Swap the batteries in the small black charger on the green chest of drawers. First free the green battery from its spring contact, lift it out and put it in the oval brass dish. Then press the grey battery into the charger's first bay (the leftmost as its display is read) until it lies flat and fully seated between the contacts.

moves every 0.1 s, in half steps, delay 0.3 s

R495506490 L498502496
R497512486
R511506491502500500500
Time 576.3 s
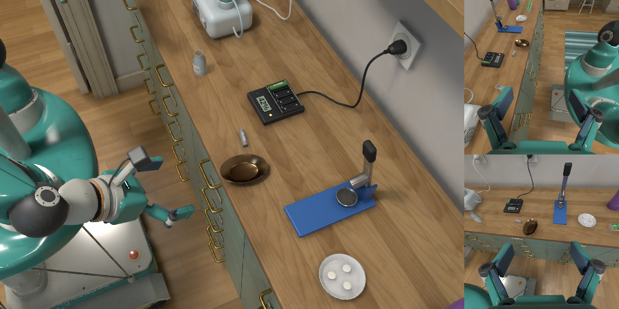C558 R476661337568558546554503416096e371601331 L421653452540565436413506451096e328604457

R530498497504500496500 L499500494
R551492506503502490500
R569488514505504488500
R584486525505504486500
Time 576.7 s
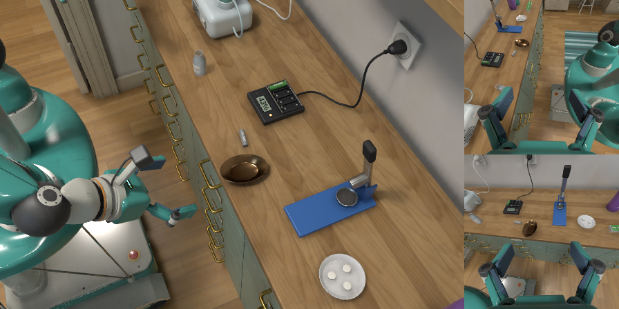C558 R479661337568556546554503416096e374601329 L421653452540565436413506451096e328604457

R598488538505506486500
R603494552505508488500
R602502570503508492500
R594514586502508498500
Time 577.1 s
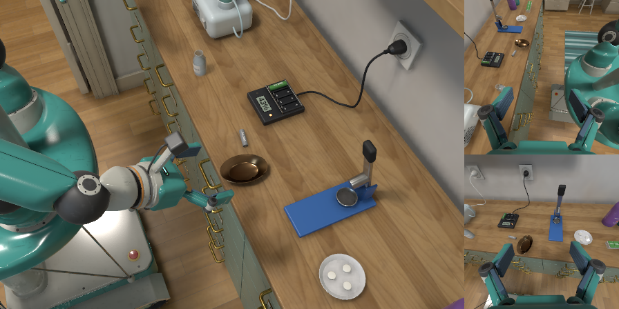C558 R498658344575548545552500414096e385602320 L421653452541565436413506451096e328604457

R581526606500508502500
R562538621497508508500
R539550631491506515500
R516556637489502517500
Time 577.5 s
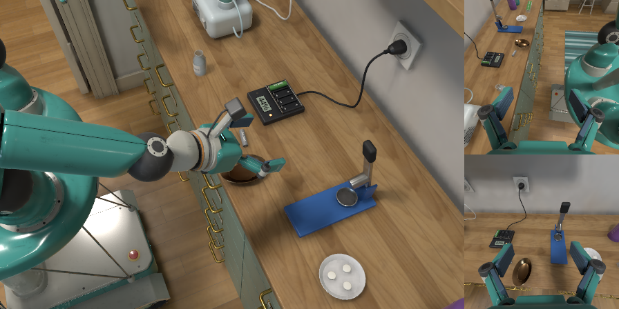C558 R520660364578546541546500411096e406605319 L421653452541565436413506451096e328604457

R492562637486498519500
R471564631484496521500
R456562618484496519500
R450556599485494517500
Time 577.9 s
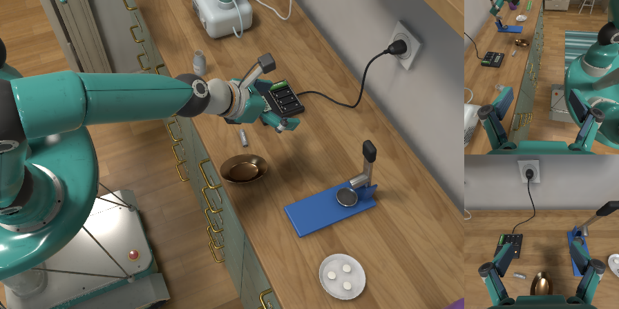C558 R525672394572560535544499410096e424608332 L421653452541565436413506451096e328604457

R452546576487494515500
R460534554491494513500
R472522530495496508500
R485510509
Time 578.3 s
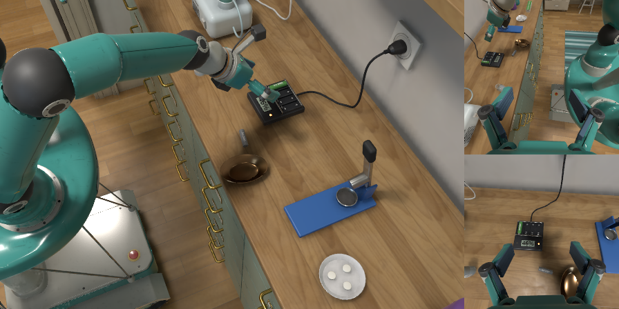C558 R516684417562573529548494412096e431611347 L421653452540565436413506451096e328604457

hold
hold
hold
hold
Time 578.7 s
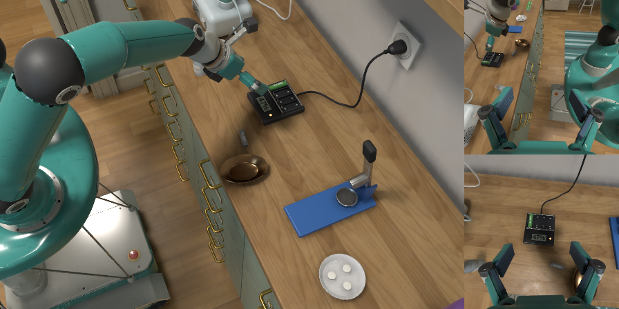C558 R512687422558576528550494413096e432612351 L421653452540565436413506451096e328604457

hold
R498502494
R495502492
R495502492
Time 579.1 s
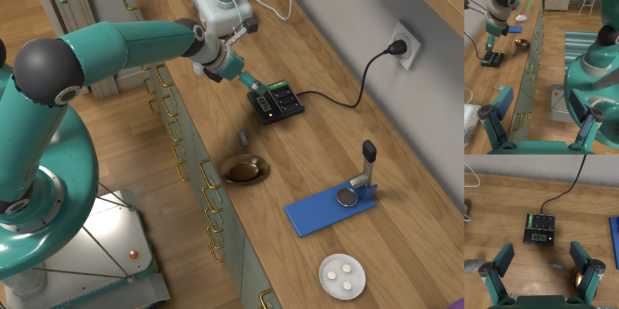C558 R512687422558576528550494413096e432612351 L421653452540565436413506451096e328604457

hold
hold
R503506508498502502500
R508510519496506504500
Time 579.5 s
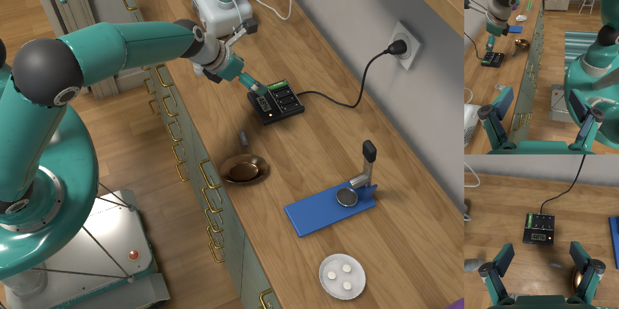C558 R512687421558576528550494413096e432612350 L421653452540565436413506451096e328604457

R515516537497508508500
R520518550497510512500
R519520555499512514500
R516518551501512514500
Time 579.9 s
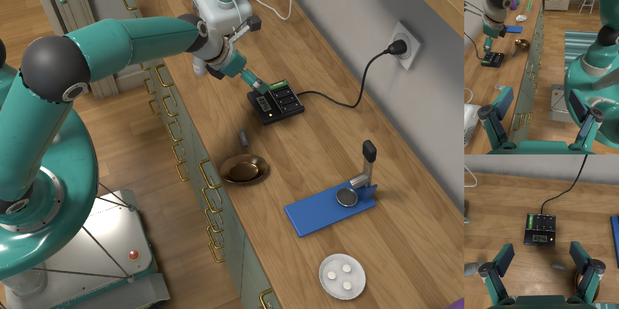C558 R515688426556579525547494412096e435615356 L421653452540565436413506451096e328604457

R511512537503508512500
R506508522503504508500
R502504506
R498502498
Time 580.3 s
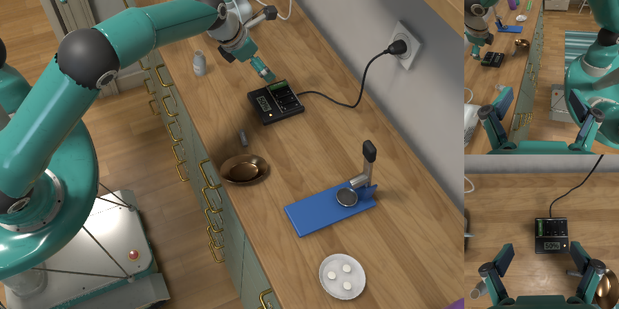C558 R519692438549585520540499408096e441623369 L421653452540565436413506451096e328604457

hold
hold
hold
hold
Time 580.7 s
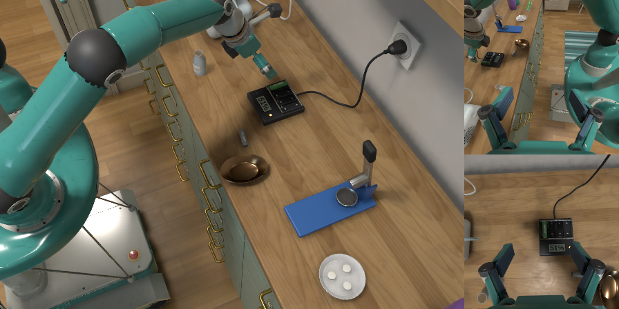C558 R520692440548586520539500408096e442625371 L421653452540565436413506451096e328604457

R510514495500502500460
R524526498500502500460
R534540503500500500460
R539548505500500498460
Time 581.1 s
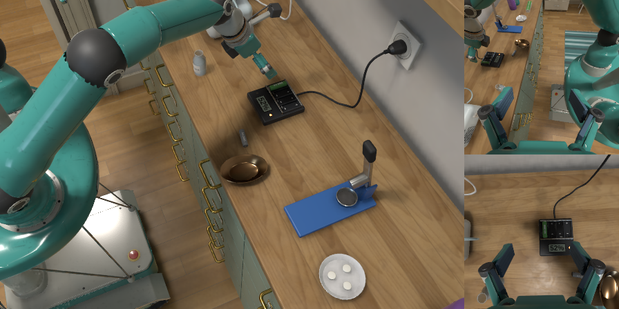C558 R521693440548585520539500408096e443626371 L421653452540565436413506451096e328604457

R532550501500500498460
R520544498502500498460
R510540497502500498471
R504532496
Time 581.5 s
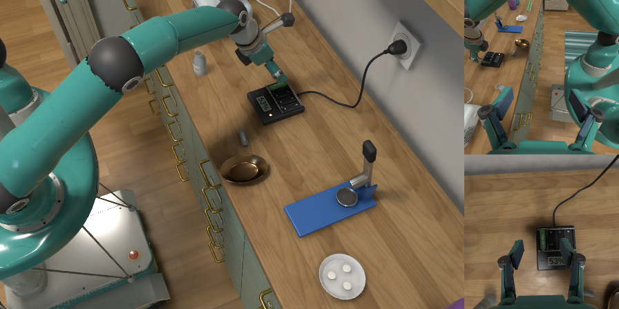C558 R530703442548586520539499408051e448635376 L421653452540565436413506451096e328604457

R498520494500500500500
hold
hold
hold
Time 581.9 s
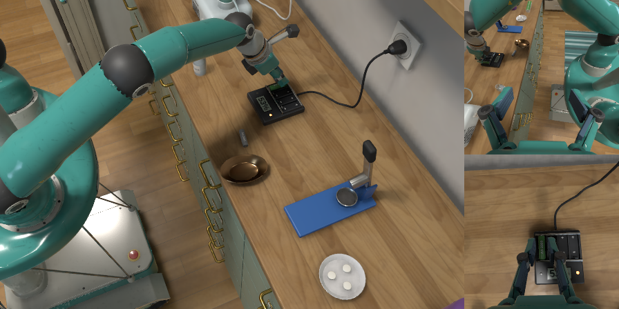C558 R532710442548585520539500408022e451639377 L421653452540565436413506451096e327604457

hold
hold
R496500496
hold
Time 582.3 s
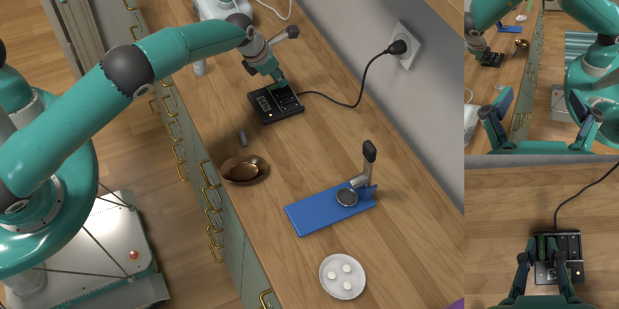C558 R532709442548585520539500408022e451639377 L421653452540565436413506451096e328604457

hold
hold
hold
R495506492
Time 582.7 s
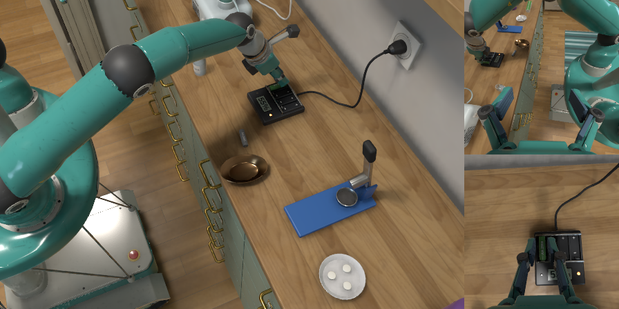C558 R532709443548585520539500408022e451639377 L421653452540565436413506451096e328604457

R495512492
R493514493
R495512492
R495510492
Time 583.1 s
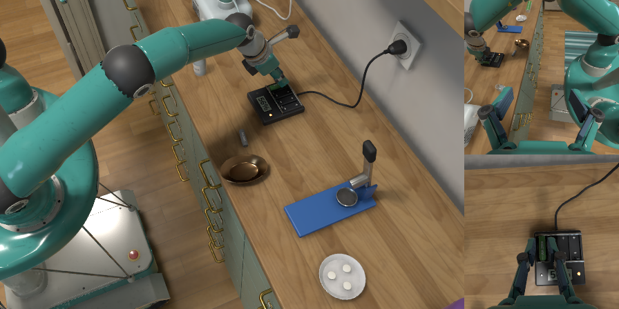C558 R532710443548586520539500408022e451640377 L421653452540565436413506451096e328604457

R495510492
R495512492
R495512492
R496510494
